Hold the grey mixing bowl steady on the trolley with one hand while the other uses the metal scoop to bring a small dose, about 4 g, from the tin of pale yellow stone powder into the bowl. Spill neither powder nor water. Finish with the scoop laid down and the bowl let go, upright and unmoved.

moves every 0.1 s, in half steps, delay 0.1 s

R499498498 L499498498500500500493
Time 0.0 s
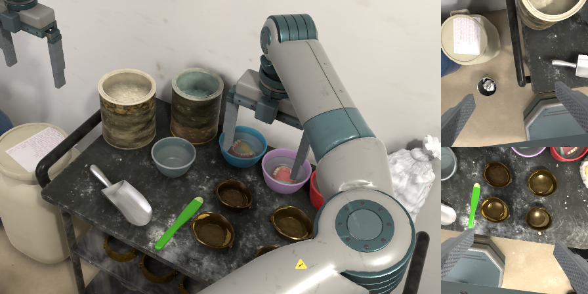C544 R534664409500600500588500453128e547608325 L412673475500600500588500453128e334619442

R497498499 L503502496501504497500
R492498502502496499500 L506508495500512496492
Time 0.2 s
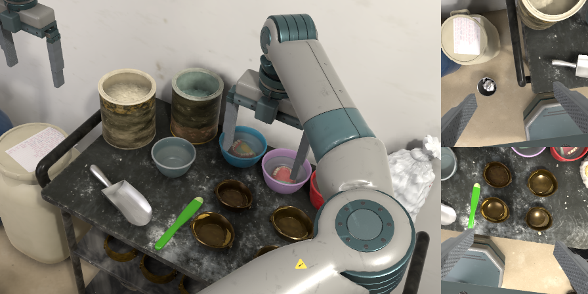C544 R534664409500600500588500453128e547608325 L412673475500600500588500453121e334619442

R486498503504494500500 L514516493501522488500
R478498506508490498500 L522522489501534484493
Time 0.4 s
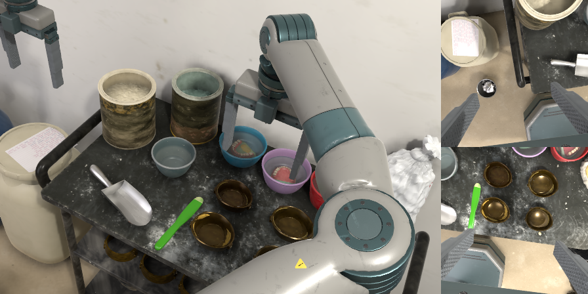C544 R534664409500600500589500454128e547608325 L413674474501600500587499450115e334619442

R475498508508488498500 L527528487502540481500
R474498511510488497500 L531530485501544479493
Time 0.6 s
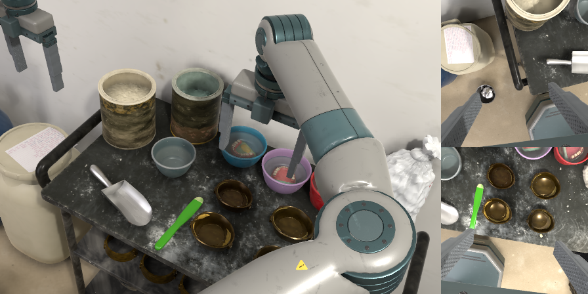C544 R532664410501600503590501457128e547608325 L415677473508600500579494439108e332622442

R474500511508488498500 L531532482501546479500
R474500511510488497500 L532532484500546478493
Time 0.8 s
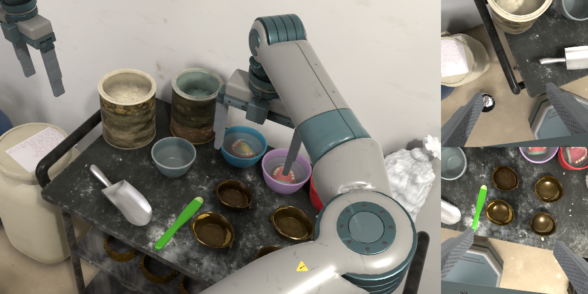C544 R530664411501600505591501460128e547608325 L417679473512599499572491432101e331624442

R473500509510486497500 L531532482500546478500
R473498509510486497500 L530532483500546478493e490534503
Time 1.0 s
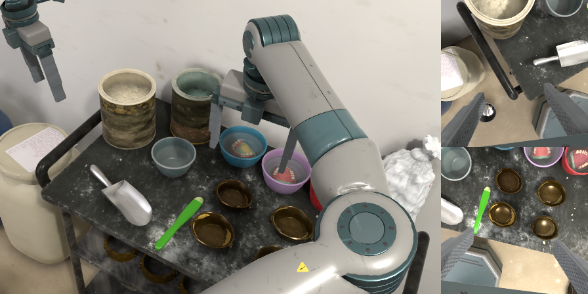C544 R528664412502600508593501463128e547608324 L420682471517598497562487423094e330627443

R473498509509486500500 L530532483502546477500e490538503
R474498511509488500500 L530530483502546477494e495536503
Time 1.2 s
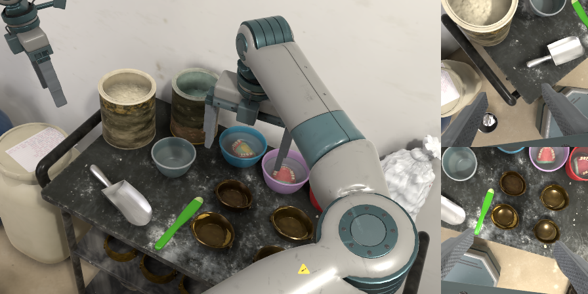C544 R526664412502599510594502467128e548608324 L423685470523597495550483415087e329630443

R474498511508488498500 L531530482500546478500
R472500511510486497500 L529530481501546479493
